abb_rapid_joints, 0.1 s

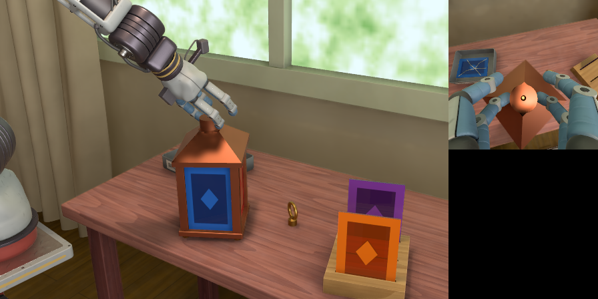R joints 41 -3 135 62 26 2, 715 -223 261, 65 -5 -76, -8 -100 0, 59, tips 18 -37 146, 18 38 147, -18 26 146, -18 -27 147. Torso joints 332. Base. Camera -28 -1025 658, 63 66 -40, 71 -70 -4
MoveAbsJ [40.5,-2.6,135.3,61.8,25.6,1.7], vmax, fine, tool0;
g_MoveTo 59.2;
Set_thumb [18.4,-37.2,146.2];
Set_index [18.4,38.0,147.0];
Set_middle [-18.4,26.5,146.4];
Set_ring [-18.4,-26.9,146.8];
Set_torso [332.4];
Set_base [0.0,0.0,0.0];

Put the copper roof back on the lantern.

MoveAbsJ [40.5,-2.0,135.8,63.7,25.1,-0.5], vmax, fine, tool0;
g_MoveTo 59.6;
Set_index [18.4,37.8,147.0];
Set_middle [-18.4,9.1,140.6];
Set_ring [-18.4,-9.1,140.9];
